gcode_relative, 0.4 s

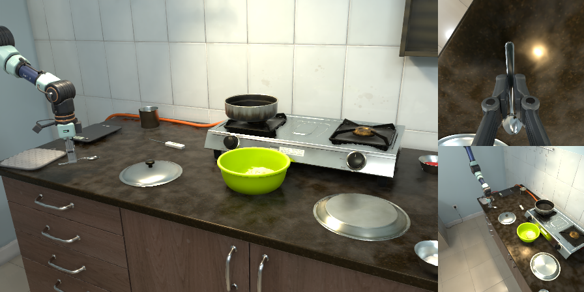R 393 -90 55, 0 0 -100, -45 89 0, 6. Base. Camera 1156 -1230 552, -20 92 -35, 98 20 -4

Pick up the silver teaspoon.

G91 G1 X2.4 Y-34.0 Z6.6 A0.1 B0.0 C15.3 S0.0
